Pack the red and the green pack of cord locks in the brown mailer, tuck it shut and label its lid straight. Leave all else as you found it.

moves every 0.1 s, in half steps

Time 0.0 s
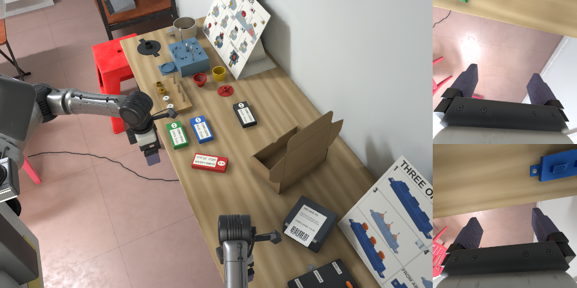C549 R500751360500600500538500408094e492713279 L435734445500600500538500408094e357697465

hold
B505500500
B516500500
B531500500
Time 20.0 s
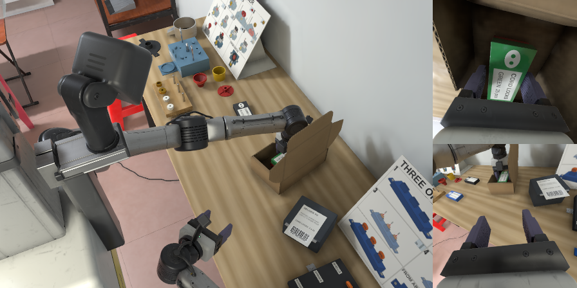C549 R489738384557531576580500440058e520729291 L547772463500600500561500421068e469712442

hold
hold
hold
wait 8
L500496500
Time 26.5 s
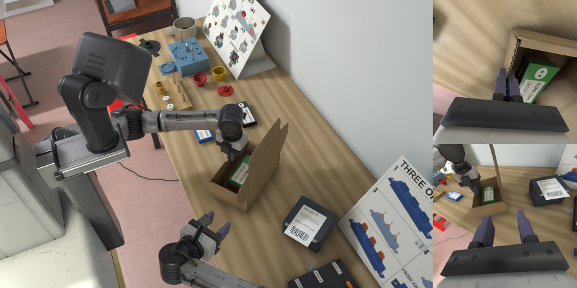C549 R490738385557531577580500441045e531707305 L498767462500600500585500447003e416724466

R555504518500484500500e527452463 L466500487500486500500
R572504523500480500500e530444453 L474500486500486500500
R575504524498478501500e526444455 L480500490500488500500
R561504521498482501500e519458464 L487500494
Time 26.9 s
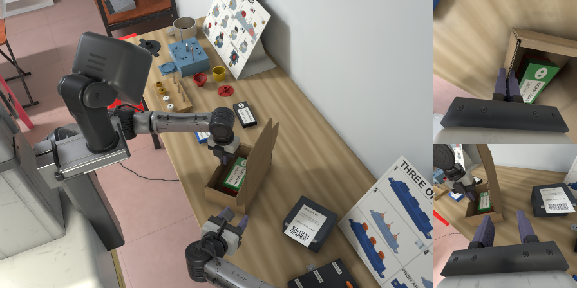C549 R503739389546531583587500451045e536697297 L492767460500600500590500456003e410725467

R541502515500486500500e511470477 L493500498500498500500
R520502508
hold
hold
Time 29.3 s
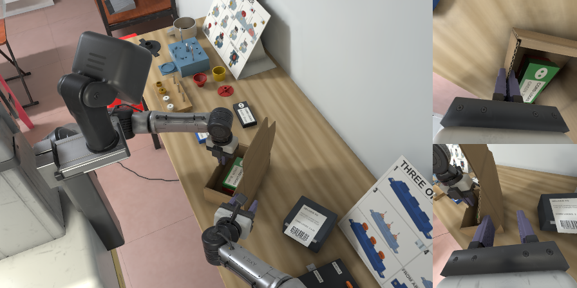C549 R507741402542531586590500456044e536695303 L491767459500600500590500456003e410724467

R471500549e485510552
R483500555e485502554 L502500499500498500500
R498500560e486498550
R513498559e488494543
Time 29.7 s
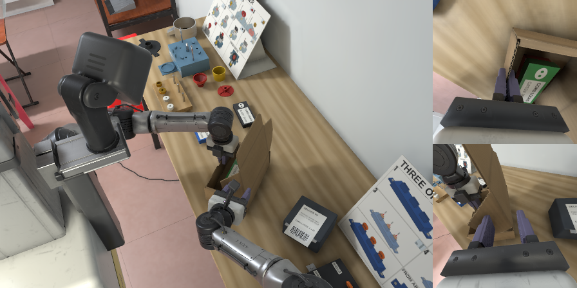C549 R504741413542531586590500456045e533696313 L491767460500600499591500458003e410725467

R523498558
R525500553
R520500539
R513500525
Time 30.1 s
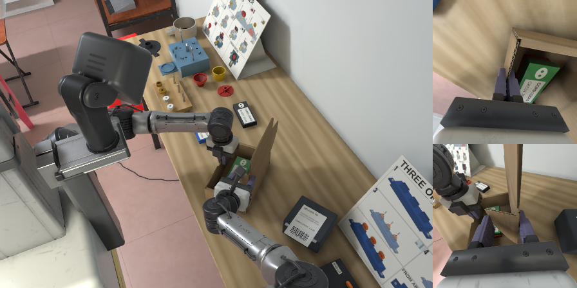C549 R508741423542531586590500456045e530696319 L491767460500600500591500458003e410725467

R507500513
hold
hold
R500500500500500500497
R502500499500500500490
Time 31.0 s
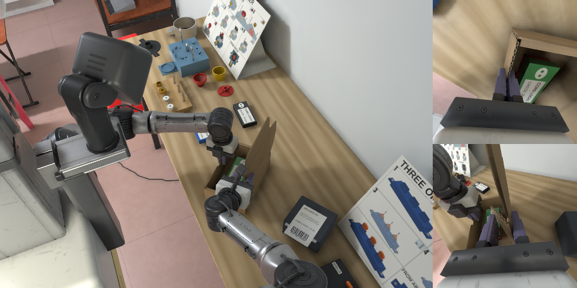C549 R509741424542531586590500456022e530696320 L491767459500600500590500457003e410725467

R500500500500500500490
R498500501501500502493
R498502501501500502490
R500502500500500500490
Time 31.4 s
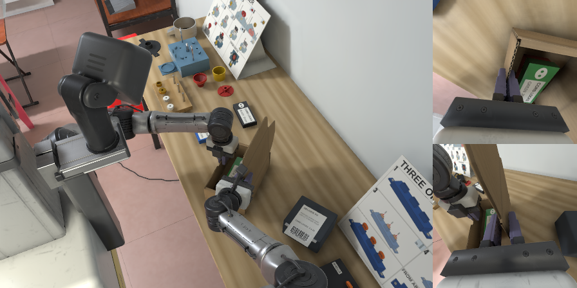C549 R509741423542531586590500456013e530696320 L491767459500600500590500457003e410725467

R499500503500500500487
L499500498
R501500502
R504500499
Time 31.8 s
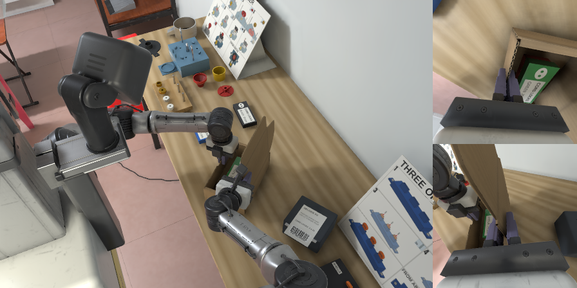C549 R509741423542531585590499456009e530696320 L491767460500600500590500456003e410725467

R504500499
R506500498e502494499
R508500497
R509500497
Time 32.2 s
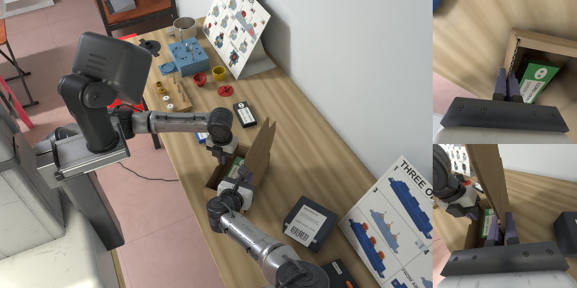C549 R510741423541531586590500457008e531694319 L491767460500600500590500457003e410725467

hold
R506500498
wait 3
L500500500500500500511
hold
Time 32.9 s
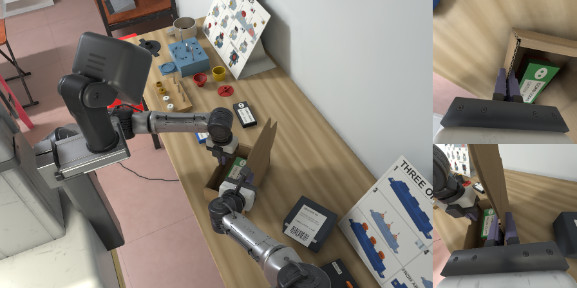C549 R511741422540531586590501457007e531694318 L491767459500600500590500457003e410725467

hold
hold
R503500501
hold
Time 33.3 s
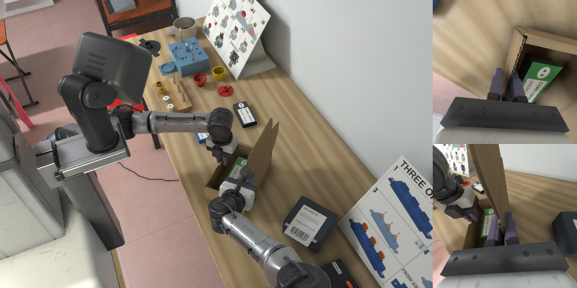C549 R511741422541531586590500456007e531695318 L491767459500600500590500457014e410725467

L500494500
L500486500
L503472501500502500500
L505458502501506497500e505480513
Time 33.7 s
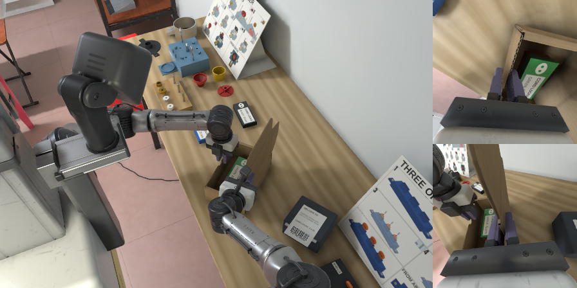C549 R511741422541531586590500456007e531695318 L491764459500600500590500456014e410724467

L511452507502514495500
L517454511504524492500
L521462516503530490500
L524468519504534486500
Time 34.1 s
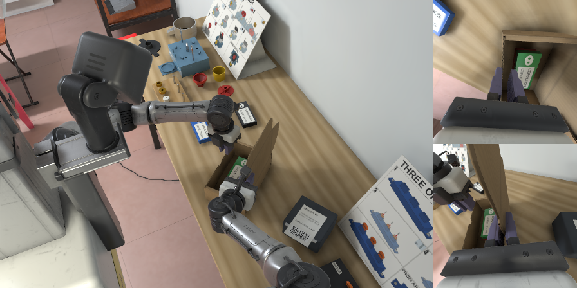C549 R511741422541531586590500456007e531695318 L495755462507600502580496441014e411719470

L524470521504536486500
L526470520504536486500
L526470518505536485500
L526470518505536485500
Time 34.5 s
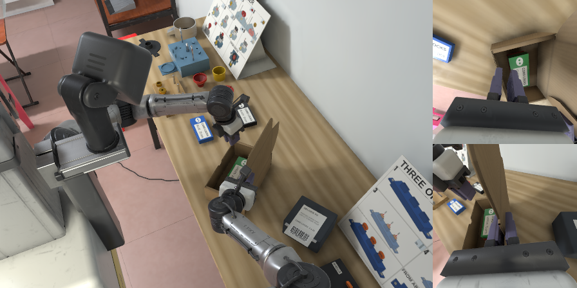C549 R511741422541531586590500456007e531695318 L500748466518598502561491421014e412716473

L526470518505536485500
L526470520504536486500
L530470519504538486500
L534470518505538485500
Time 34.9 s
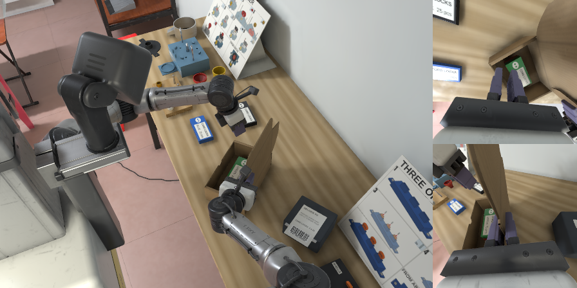C549 R511741422541531586590500456007e531695318 L505743470526596499540488409014e412712474

L539472514505536485500
L541472513505536485500
L541472513504536486500
L540472516504536486500
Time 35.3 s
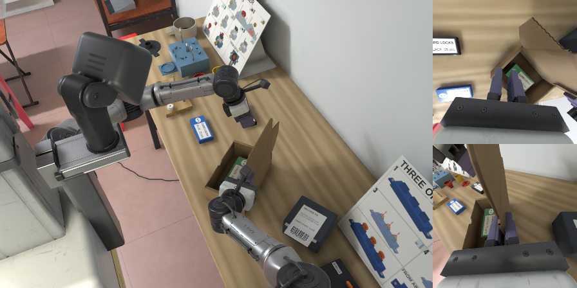C549 R511741422541531586590500456007e531695318 L513737473535593495514489402014e417711474

L541472513505536485500
L543470512505536485500
L543472512505536485500
L544474510505536485500
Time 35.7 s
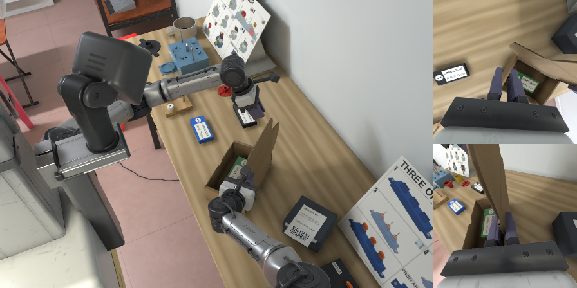C549 R511741422541531586590500456007e531695318 L523730476543589487483493402014e423709474

L552480498505536485500
L563486486504536486500
L573494474504530488500
L577502466503522490500
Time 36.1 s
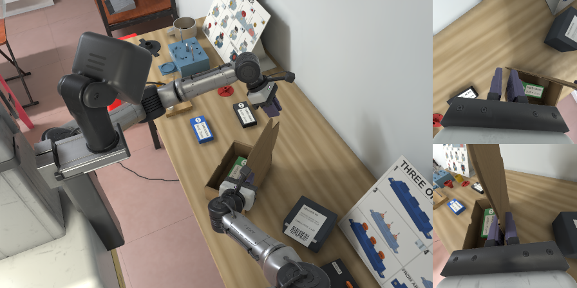C549 R511741422541531586590500456007e531695318 L537728473547586478460499408014e435708471

L571518466502514495500
L554536472501506497500
L528550484
L499552496
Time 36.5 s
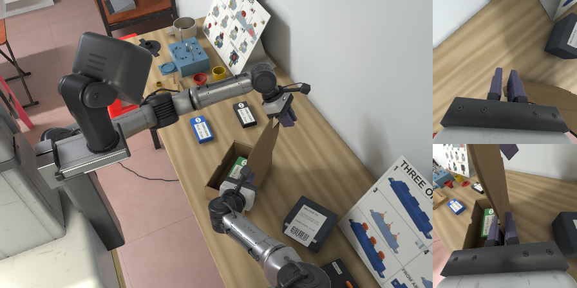C549 R512741422541531586590500456007e531695318 L546736468547585477456500410014e445710465

L472540506
L451522511
L438510510500500500500
L429508504
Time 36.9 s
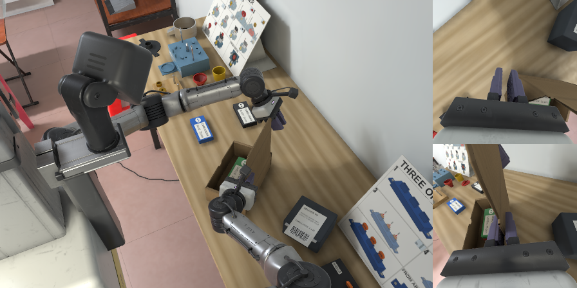C549 R511741422541531586590499457007e531694318 L536739470548585477456500410014e436713467

L429504502
L430502501
L435500496
L440500485e437492520
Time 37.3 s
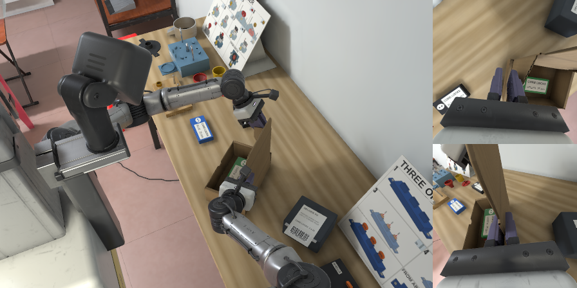C549 R511741422541531586590500457007e531694318 L522740469548585477456501410014e422714471

L453500470
L469500456
L489500446
L507500442
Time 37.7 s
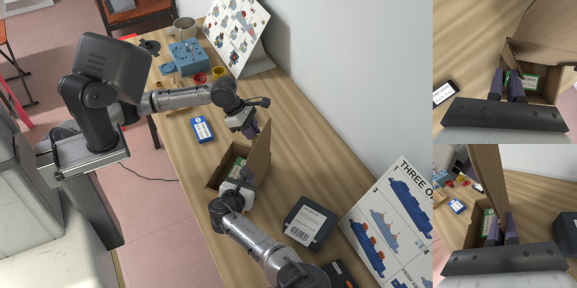C549 R511741422541531586590500457007e531694318 L517740460548585477456501410013e414714473

L518500449
L518500462
L512500479
hold
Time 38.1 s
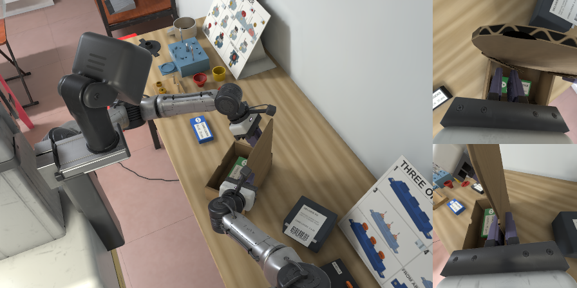C549 R511741422542531586590500456007e531695318 L520740453548585477456500410013e418716471

L502500499
hold
hold
L494498502500502500486
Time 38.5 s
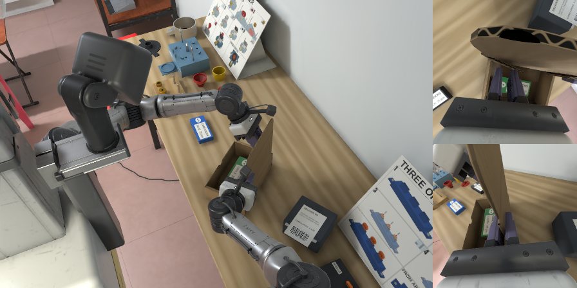C549 R511741422542531586590500456007e531695318 L521740453547585477456500410014e419716471

L487496505
L473492508500502500500
R498500501497500499500 L458488508500504500500
R495502504495500493500 L442480510
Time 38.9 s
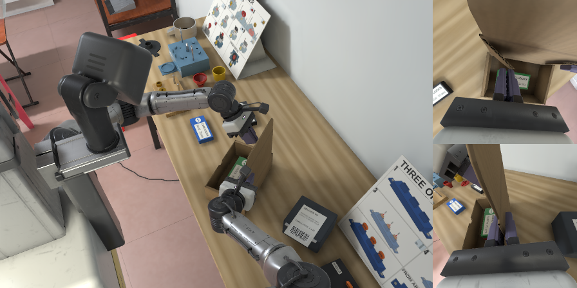C549 R511741422542531585590500456007e531694318 L515738454547585476454500411002e413714473

R491502505494500489500 L429472510
R487502507492500484500 L422462509
R484504508488500479500 L422452507
R481506511484500474500 L425444503
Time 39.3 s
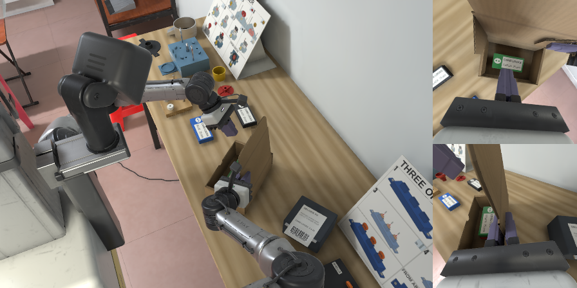C549 R508741424546531583589484457007e529693323 L498729456547585476454501411000e398706478

R479508512483500470500e481482547 L428440500
R479510512482500468500e478480550 L438442492
R479512512482500468500e475484549 L451448488
R479514512482500468500e472494546 L470464481
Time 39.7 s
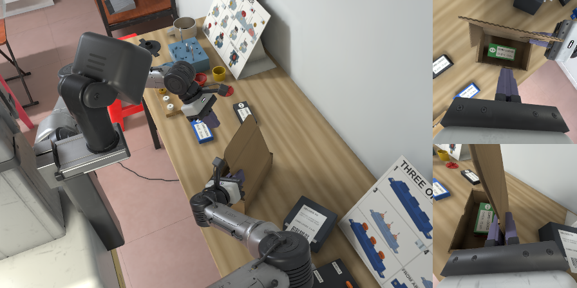C549 R504743426553529580582459460007e525689333 L486718454547585476454501411000e386692481

R479516512482500466500e473508537 L483480476
R479518512480500467500e474524528 L494496472
R480518509480500467500e474534522 L503506471
R482518509482500468500e476538515 L510518469
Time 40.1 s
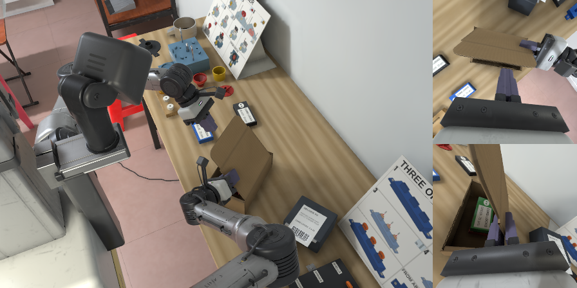C549 R500746429560525576569436467007e519693339 L485717448547585476454501411000e385691481

R484518508484500472500e477536512 L515528469
R487516507488500477500e482530509 L518540472
R491512503492500484500e487522505 L515548478
R494508502495500491500e493520498 L504554488
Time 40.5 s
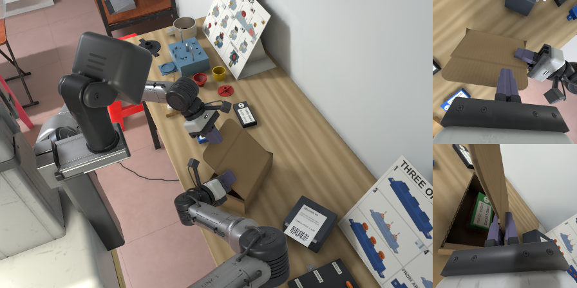C549 R497748430564522574558424472007e515699341 L489726443547585476454500411000e390699479

Re499518492 L490554501
L478550510
L477548512
L480554509
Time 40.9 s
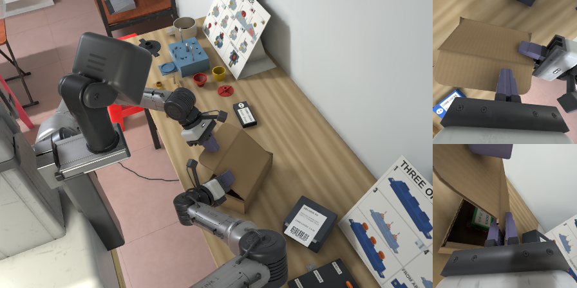C549 R497749430564522574557422474007e515701340 L485736445547585476454501411000e385699479

L484560508
Re503508490 L489560506
L494556502
Re502518487 L501550497
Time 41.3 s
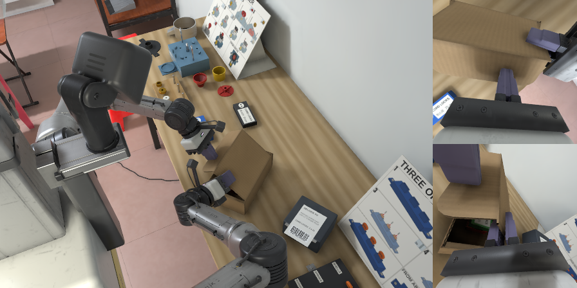C549 R497749430564522574557422474007e515702340 L484747446547585476454500411000e383701477

R502498499502500499500e500520487 L507544495
R500498500501500497500e497522491 L510542492
R496502501498500494500e494520496 L512536492
R492506503497500491500e489520500 L507530495
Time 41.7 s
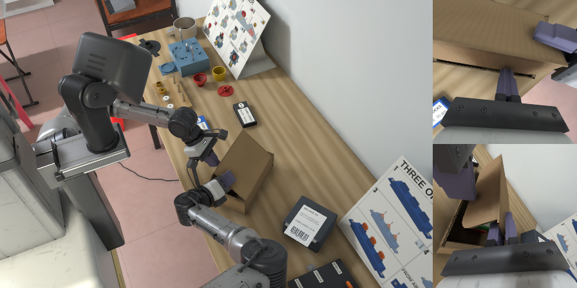C549 R497749430565521573555420474007e514706338 L485755444547585476454500411000e384706475

R491510505493498487500e487518505 L504524499
R489512506492498484500e485518505 L498520501
R489512504492498484500e485518505 L498516501
R489512504490498484500e485518505 L499512503
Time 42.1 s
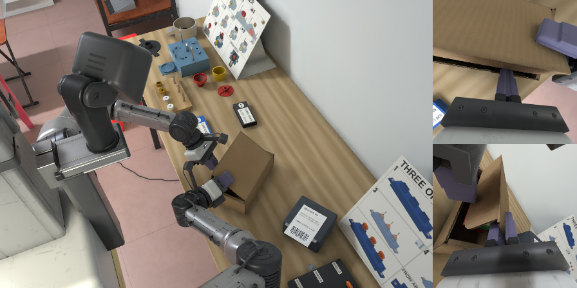C549 R496751431567517572545414479007e512710338 L485759445547585476454500411000e384708475

R489514504490498484500e485518505 L497510503
R491514503490498484500e486518503 L496508506
R491514503492498484500e484518503 L496504512
R492512503493498487500e487518500 L503500531498500501500
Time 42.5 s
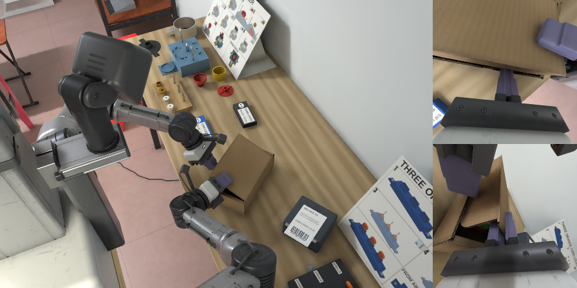C549 R495754431569514571535408484007e509713339 L484761447547585476454500411000e383708475

R492508503495498493500e490516497 L512496551496500501500
R496506499497500497500 L526490573492500503500
R497504499 L537488585487500507500
L546486594483500510500
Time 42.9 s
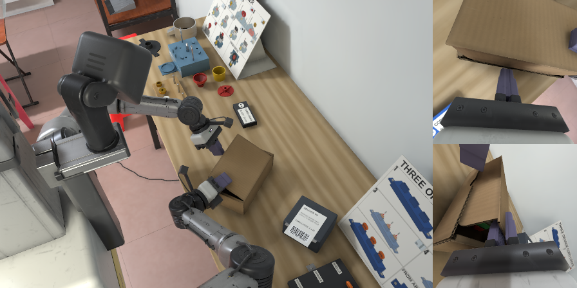C549 R494754431569513571533407485007e508716338 L489759462544585470454492412000e387707476

L551488590481500513500
L554490574483500510500
L555492553486500509500
L557498518491500505500
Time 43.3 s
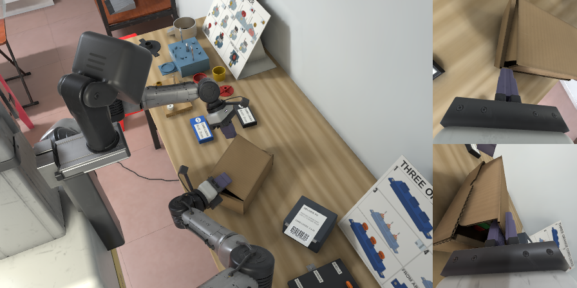C549 R494754431569513571533407485007e507716339 L500757477538583459454478414000e402712475

L558506490497500503500
L546516479
L531518485
L516518492
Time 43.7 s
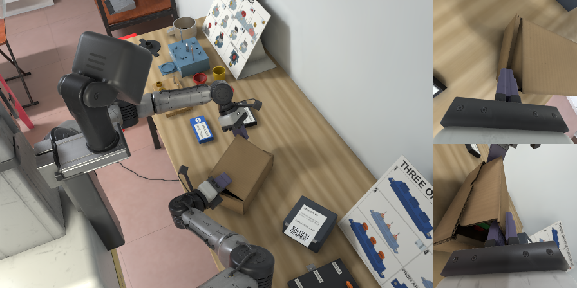C549 R494754431569513571533407486007e507716339 L509759474537583459455477414000e412716472

L506516494
R499502498500498500500 L502514493
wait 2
R499502498500500500510
R499502498500500500507
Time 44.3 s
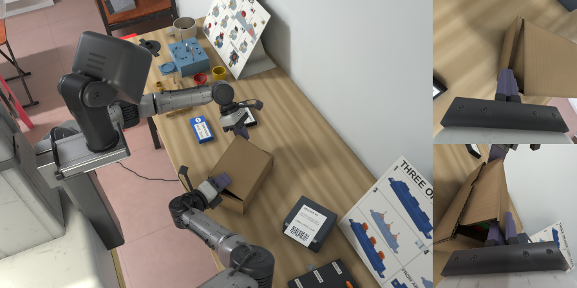C549 R494754432569513571533407485007e508716338 L509759474537583459455477414000e414717472

hold
hold
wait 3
R501502497
hold
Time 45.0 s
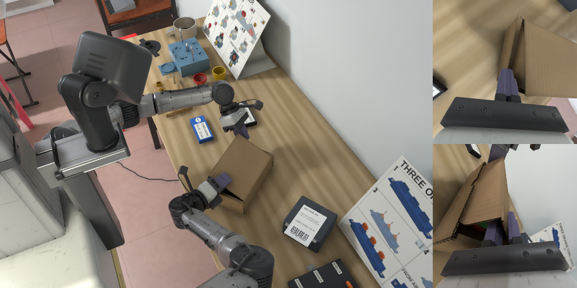C549 R494754432569513571533407485015e507716338 L509759474537583459455477414000e414717472

R499502498498500501500
R499504498497498503500
R499504498495498504500
R499506498492496507500
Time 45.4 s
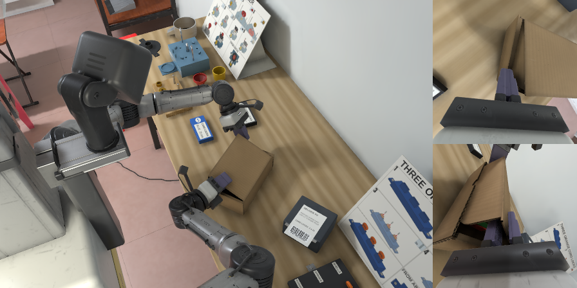C549 R494755432568515572535407487016e508716338 L509759474537583459455477414000e414717472

R499506498491496510500
R494506496491494510500
R490504489492496507500
R479500478
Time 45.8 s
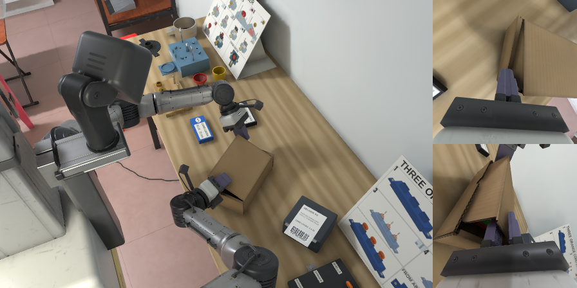C549 R494755431565522573540409492016e510715337 L509759474537583459455477414000e414717472

R470498468
R462496458
R458494453498500501500e505504490
R465492444497502499500e509500488 L498512494
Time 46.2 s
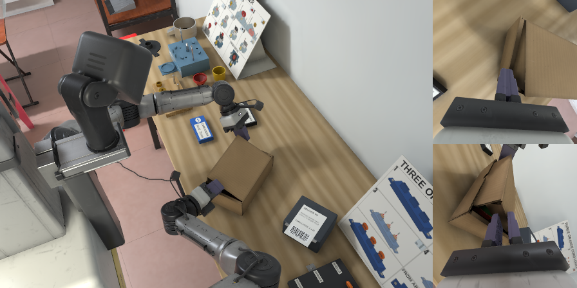C549 R486754424564525572541409494014e511716335 L510760474537583459455477414000e414717472

R485488433494506496500e516500479
R515486423490512491500e527496469
R547484417485518488500e535486462
R571484419484522485500e541478455
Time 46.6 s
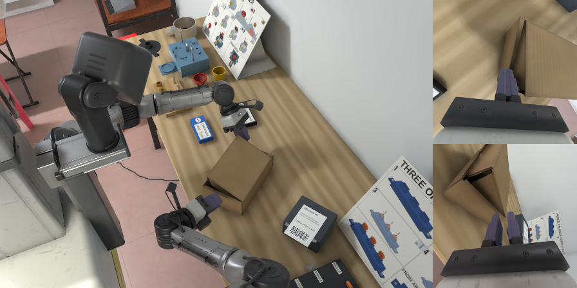C549 R488752409571525566536407497014e516715329 L510760474537583459455477414000e414717472

R583484424484524485500e543476453
R588484426482524485500e542474451
R592486429482524485500e540470452
R593488433483524483500
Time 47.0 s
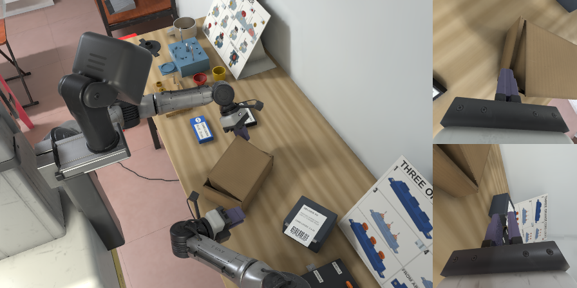C549 R506748394583524550526403504014e525709319 L510760474537583459455477414000e414717472

R594492435484524485500
R592496437482522485500
R588498437482522485500e525474457
R572502447485518488500e518480466
